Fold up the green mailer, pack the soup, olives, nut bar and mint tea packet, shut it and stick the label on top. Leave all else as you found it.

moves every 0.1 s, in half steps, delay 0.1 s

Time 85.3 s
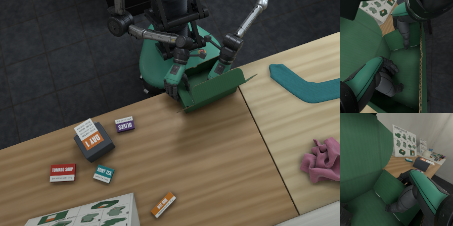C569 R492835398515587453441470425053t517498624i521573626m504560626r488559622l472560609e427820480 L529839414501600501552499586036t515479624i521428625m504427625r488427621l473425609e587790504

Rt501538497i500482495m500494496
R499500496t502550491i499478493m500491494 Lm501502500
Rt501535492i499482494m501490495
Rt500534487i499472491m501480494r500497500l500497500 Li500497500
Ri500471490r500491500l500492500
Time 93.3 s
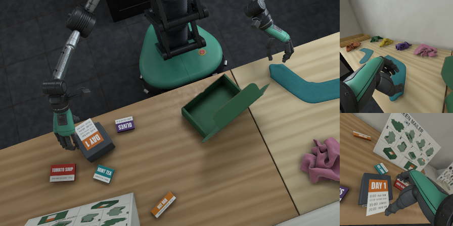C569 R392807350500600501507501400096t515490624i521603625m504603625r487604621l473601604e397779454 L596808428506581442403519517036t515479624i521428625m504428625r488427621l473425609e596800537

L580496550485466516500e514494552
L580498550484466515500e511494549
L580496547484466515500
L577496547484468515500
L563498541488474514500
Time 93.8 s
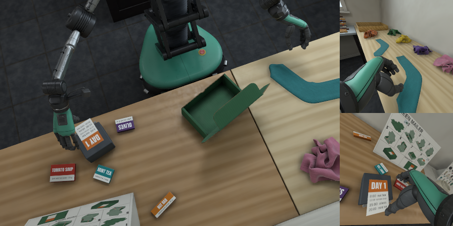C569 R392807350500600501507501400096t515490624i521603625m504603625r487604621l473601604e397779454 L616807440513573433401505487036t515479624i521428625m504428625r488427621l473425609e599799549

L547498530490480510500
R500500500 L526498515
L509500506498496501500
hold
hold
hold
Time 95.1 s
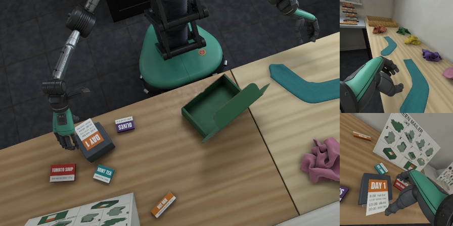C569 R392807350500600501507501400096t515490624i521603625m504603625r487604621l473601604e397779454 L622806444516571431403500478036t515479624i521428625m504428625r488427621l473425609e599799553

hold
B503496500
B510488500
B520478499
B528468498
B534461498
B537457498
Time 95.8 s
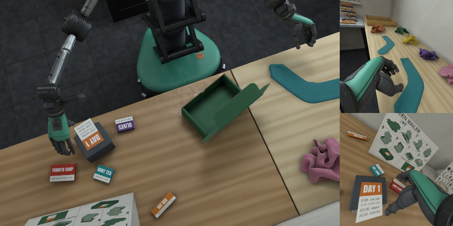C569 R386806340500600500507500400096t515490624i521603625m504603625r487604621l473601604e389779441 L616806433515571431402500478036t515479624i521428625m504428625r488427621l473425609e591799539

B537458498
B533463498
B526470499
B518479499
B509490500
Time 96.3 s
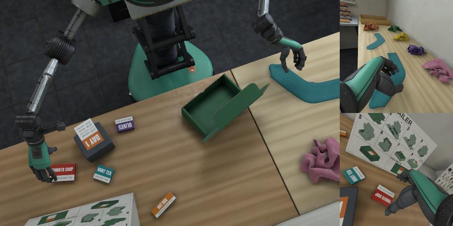C569 R373808319501600501506501400096t515490624i521603625m504603625r487604621l473601604e379779424 L604806411515571431402500479036t515479624i521428625m504428625r488427621l473425609e582799520

hold
R505492506
hold
hold
hold
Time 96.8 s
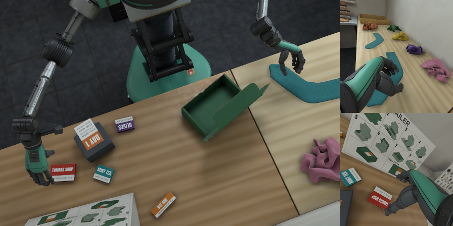C569 R372806317500600500506500400096t515490624i521603625m504603625r487604621l473601604e377779421 L603806410515571431402500479036t515479624i521428625m504428625r488427621l473425609e580799517

hold
hold
hold
R501516502
R498536501
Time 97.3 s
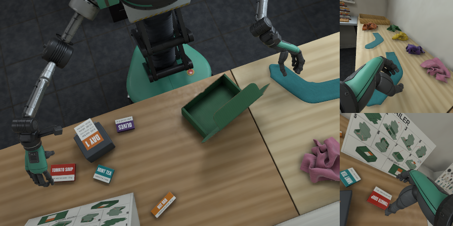C569 R372807317500600500506500400096t515490624i521603625m504603625r487604621l473601604e377780421 L602806409515571431402500479036t515479624i521428625m504428625r488427621l473425609e580799517

R500562503
R498574504
R499584506
R499578506498502501500
R501562504
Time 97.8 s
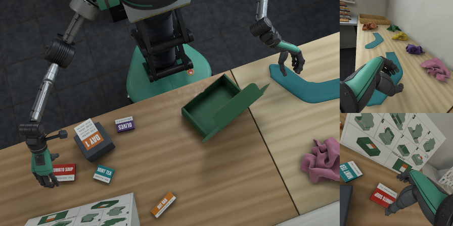C569 R371822317500600500506500400096t515490624i521603625m504603625r487604621l473601604e377785423 L602806409515571431402500479036t515479624i521428625m504428625r488427621l473425609e580799517

R501542502
R500522500
hold
hold
hold
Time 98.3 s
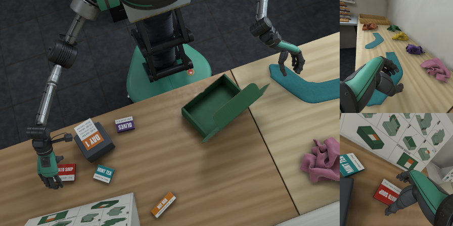C569 R372832318500600500506500400096t515490624i521603625m504603625r487604621l473601604e378788425 L602806409515571431402500479036t515479624i521428625m504428625r488427621l473425609e580799517

R494516499500498500500t500503501i500498501m500498500r500496500l500497501
R489534498t500508501i500493500m500492500r500490500l500493503
R492544499t500512501i500489500m500488500r500487500l500489504
R497538500t500511500i500490500m500488500r500487500l499489502
R500524500t500509500i500490500m500488500r500488500l499495501
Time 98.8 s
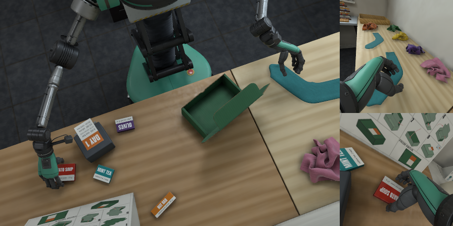C569 R370839317500600500506500400075t515502625i521592626m504592625r488591621l473587610e380789424 L602806409515571431402500479036t515479624i521428625m504428625r488427621l473425609e580799517

Rt500509500i500490500m500490500r500494500
Rt500501500i500497500m500495500r500499500l500500499
R500502500502500499500t500499500i500502500m501500500r500499500
Rt500504500i499500500l500499500
Rt500510500i500496500m500499500r500498500
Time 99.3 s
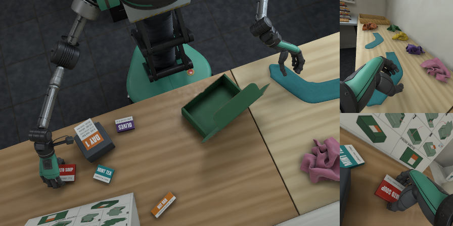C569 R370840317500600500506500400068t515503625i521587626m504586625r487585621l473584609e381789424 L602806409515571431402500479036t515479624i521428625m504428625r488427621l473425609e580799517

Rt500512500i500495500m500498500
R500498500
R500480500t500511500i500494500m500496500r500498500l500498500
R501454502
R505422504500498500500
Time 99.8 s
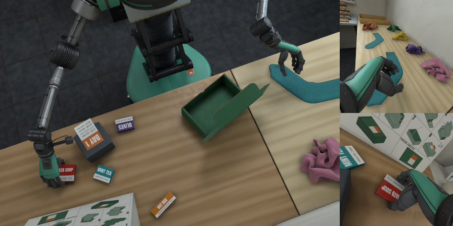C569 R370838317500600500506500400065t516506625i521586626m504586625r487585621l473583609e381789424 L602806409515571431402500479036t515479624i521428625m504428625r488427621l473425609e580799517

R514404509
R538402517500496500500
R562416529500494500500
R581434539500490500500
R589446543499490498500
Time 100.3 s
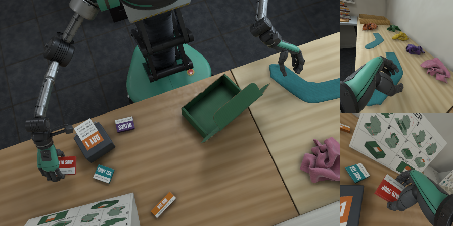C569 R382815323499600500511500401065t516506625i521586626m504586625r487585621l473582609e374787428 L602806409515571431402500479036t515479624i521428625m504428625r488427621l473425609e580799517

R596456545500490497500
R601466545502490499500
R605478547502488499500
R606488546502488499500e503514508
R606496548502488499500t499511500r501497500
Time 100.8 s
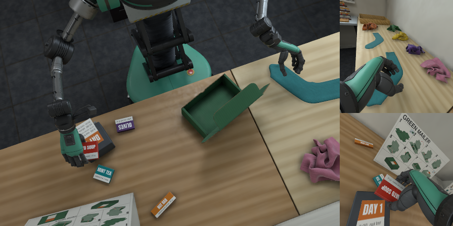C569 R407808334500600500520500402065t516506625i521586626m504586625r487585621l473582609e374791431 L602806409515571431402500479036t515479624i521428625m504428625r488427621l473425609e580799517

R605498547502488499500
R606498548500488497500
R606498548500488500500
R606498548500490500500
R605498547502490499500
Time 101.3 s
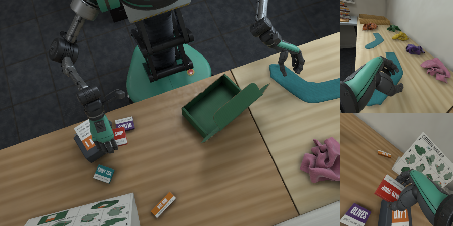C569 R433808346500600500529500404065t515506625i521586626m504585625r488585621l473582609e379795430 L602806409515571431402500479036t515479624i521428625m504428625r488427621l473425609e580799517

R605498547502488499500
R603498548500488500500
R606498548499488498500
R604498550500488500500
R605498547502488499500
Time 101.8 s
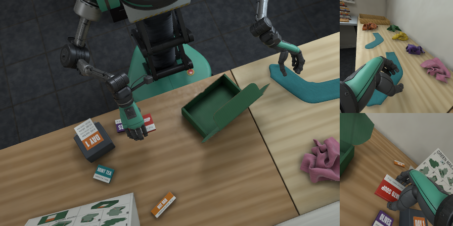C569 R456808357500600500538500407065t515506625i521586626m504585625r488585621l473582609e387799427 L602806409515571431402500479036t515479624i521428625m504428625r488427621l473425609e580799517

R605498547502490499500
R606498548499490498500
R604496550499488498500
R604498550500488500500
R603498548500488500500
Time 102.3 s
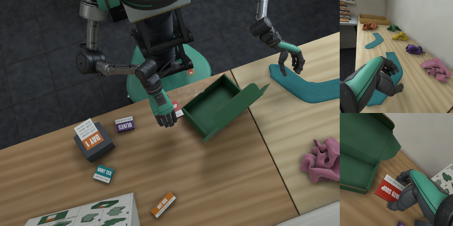C569 R485808370500600500547500412065t515506625i521586626m504585625r488585621l473582609e406802422 L602806409515571431402500479036t515479624i521428625m504428625r488427621l473425609e580799517

R605498547500490500500
R603498548500490500500
R604498550500488500500
R604500550499488498500e567480490
R606506548499488498500e553462478
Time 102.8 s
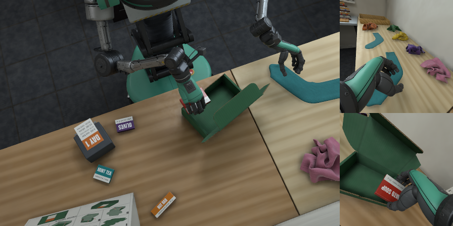C569 R511808383500600500556500417065t515506625i521586626m504585625r488585621l473582609e425800420 L602806409515571431402500479036t515479624i521428625m504428625r488427621l473425609e580799517

R602514546500490497500e550460480
R592530543502490499500e555480497
R584540539502490499500e554498512
R566540531
R544528522499496498500
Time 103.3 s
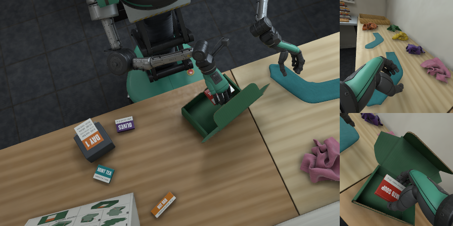C569 R534815393500600500562500422065t515506625i521586626m504585625r488585621l473582609e439795420 L603806409515571431402500479036t515479624i521428625m504428625r488427621l473425609e580799517

R520516510499498498500
hold
R500500500
hold
hold
R503508488500498500500
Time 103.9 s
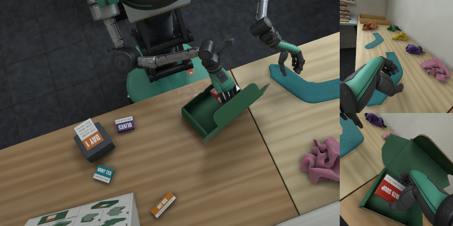C569 R536817394500600500563500422065t515506625i521586626m504585625r488585621l473582609e440796421 L602806409515571431402500479036t515479624i521428625m504428625r488427621l473425609e580799517

R505522476500494500500
R504550479
R503574490
R502584499
R500576500
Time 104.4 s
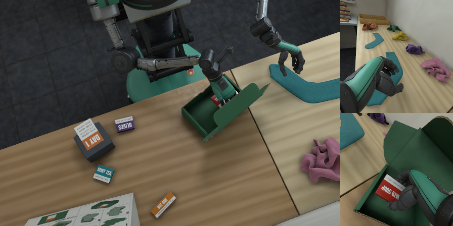C569 R537830391500600500565500424065t515506625i521586626m504585625r488585621l473582609e439799423 L602806409515571431402500479036t515479624i521428625m504428625r488427621l473425609e580799517

R498556501
R498536501
R498518501
hold
hold
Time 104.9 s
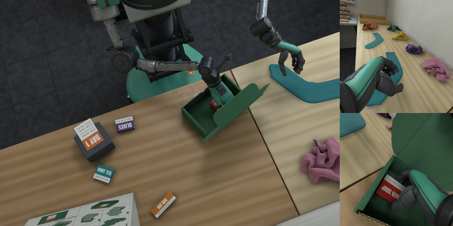C569 R537839391500600500565500424065t515506625i521586626m504585625r488585621l473582609e438802425 L602806409515571431402500479036t515479624i521428625m504428625r488427621l473425609e580799517

hold
R500496500t500505500i500497500m500498500r500499500
Rt499500500i500499500m500499500r500499500
Rt500499500i500501500m500501500r500501500l500501500
R501496502t500499500i500502500m500502500r500502500l500502500
R501480502t500499500i500503500m500503500r500503500l500503500
R500456500t500498500i500503500m500503500r500503500l500503500
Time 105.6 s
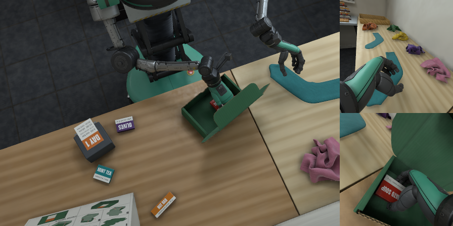C569 R537839391500600500565500424069t515503625i521587626m504587625r488586621l472584609e438802425 L602806409515571431402500479036t515479624i521428625m504428625r488427621l473425609e580799517

R500428500t500493500i500508500m500509500r500510500l500510498e507472480
R497408500t500495500l500511497
R482402496500502503500
R460414493501504502500l500504498
R428446484501510502500
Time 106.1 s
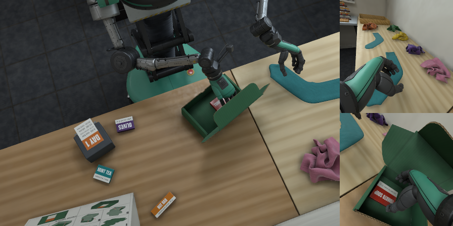C569 R535819390500600500564500423083t515498625i521595626m504596625r488596621l472596607e438795420 L602806409515571431402500479036t515479624i521428625m504428625r488427621l473425609e580799517

R403478477500512500500i500501500
R389500475500514500500
R388504476500514500500
R389504475501514502500e408510501
R390506477501514502500e406504505
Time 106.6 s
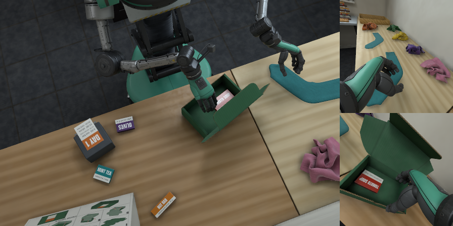C569 R511814385501600499556499417084t515498625i521597626m504596625r488597621l473594607e418799419 L602806409515571431402500479036t515479624i521428625m504428625r488427621l473425609e580799517

R389510475501514502500
R389512475501514502500
R390514477501514502500
R392518478500514500500
R393522477500514500500
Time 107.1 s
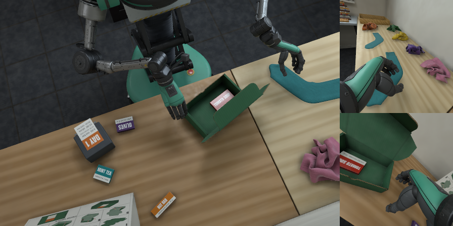C569 R484817379500600500545500411084t515498625i521597626m504596625r488597621l473594607e394799424 L602806409515571431402500479036t515479624i521428625m504428625r488427621l473425609e580799517

R393526477501514502500
R395528476501514502500e411472539
R395530476501514502500
R393530477500514500500
R394532479500514500500
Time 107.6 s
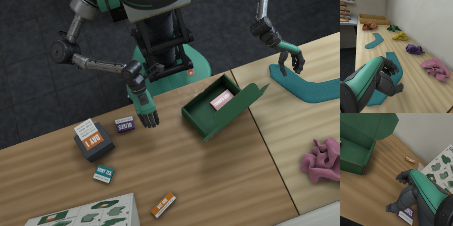C569 R460823374500600500535500406084t515498625i521597626m504596625r488597621l473594607e376794432 L602806409515571431402500479036t515479624i521428625m504428625r488427621l473425609e580799517

R400532480500514500500
R407528479500512500500
R425522483498510501500
R447516489
R474508495500504500500
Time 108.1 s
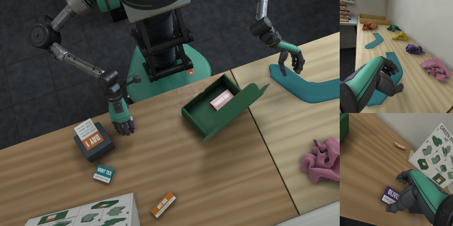C569 R435830369500600500525500403084t515498625i521597626m504596625r488597621l473594607e359781443 L602806409515571431402500479036t515479624i521428625m504428625r488427621l473425609e580799517

hold
hold
hold
R495518504501502502500t500504500i500496500m500495500r500494500l500493502
R490538507t500510500i500490500m500489500r500488500l500488502
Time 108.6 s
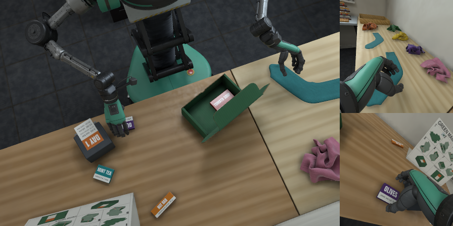C569 R433832368500600500523500403082t515499625i521596626m504595625r488595621l473592608e358781443 L602806409515571431402500479036t515479624i521428625m504428625r488427621l473425609e580799517

R492548506t500511500i500490500m500488500r500487500l499487501
R497542502t500510500i500490500m500488500r500488500l499492499e502508503
R500526500t500510500i500490500m500488500r500489500l500498499
Rt500509500i500490500m500495500r500495500l500498500
Rt500498500i500496500m500498500r500496500l500498500
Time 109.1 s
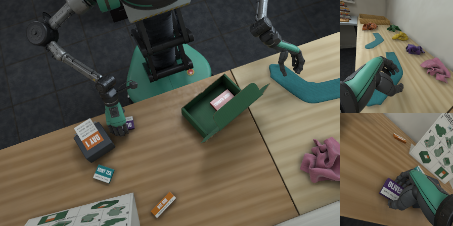C569 R432840369500600500523500403052t515512625i521579626m504578626r488578621l473579609e359782444 L602806409515571431402500479036t515479624i521428625m504428625r488427621l473425609e580799517

Rt500499499r499500500l500496500
Rt500505499i500498499m500497499
Rt500510499i500495499m500496499r500499500
Rt500512499i500494499
hold
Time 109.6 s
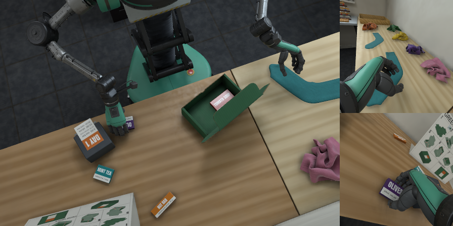C569 R432840369500600500523500403051t515512624i521578625m504577625r487577622l472575609e359782444 L602806409515571431402500479036t515479624i521428625m504428625r488427621l473425609e580799517

Rt500512499i500492499m500494499l500498500
R500496500r500498500
R500478500
R500452500
R500422500
R503400500
R514392502500498500500
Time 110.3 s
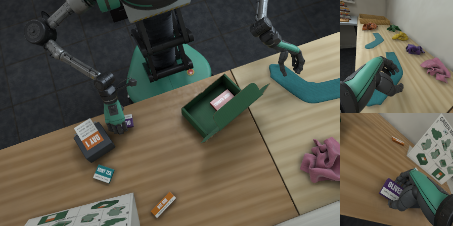C569 R432829369500600500523500403050t515512624i521577625m504576625r487576622l472573609e357777443 L602806409515571431402500479036t515479624i521428625m504428625r488427621l473425609e580799517

R534400502500496500500
R565428504500490500500
R596458505500484500500
R613478508500482500500
R618486507500482500500
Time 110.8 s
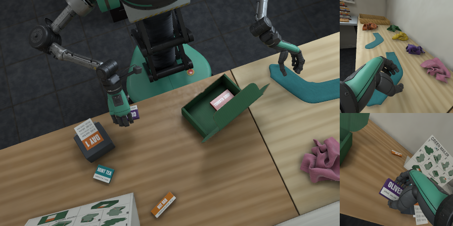C569 R446811370500600500530500405050t515512624i521577625m504576625r487576622l472573609e369786432 L602806409515571431402500479036t515479624i521428625m504428625r488427621l473425609e580799517

R617492510500482500500
R617494510500480500500
R614500510500480500500
R614504510500482500500
R614510510499482498500
